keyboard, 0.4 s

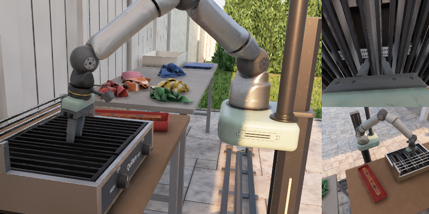R -238 334 911, -17 98 4, -23 0 -97, 36. Camera 441, 1 26 97, 100 -3 0

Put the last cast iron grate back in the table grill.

> d1 f5 x10
